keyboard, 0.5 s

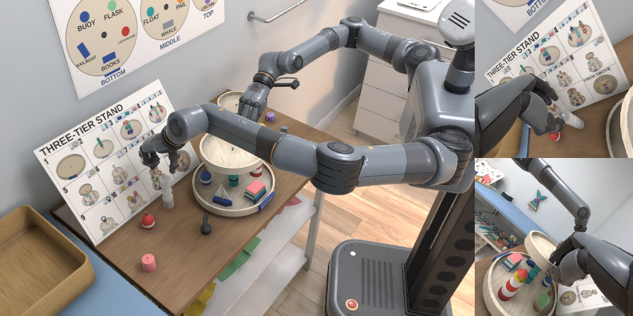R 35 802 1001, -25 86 -44, -39 -50 -77, 3, tips 17 37 123, 24 58 125, 6 57 125, -14 42 56. L -202 809 850, 0 100 0, 89 0 -46, 40, tips 17 -19 124, 26 -75 125, 6 -75 125, -13 -41 66. Base. Camera 970, 0 68 74, 100 0 0

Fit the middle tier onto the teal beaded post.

R> z20 thumb 0 -11 1 index 1 10 0 middle 0 10 0 ring 0 -1 5 L> x1
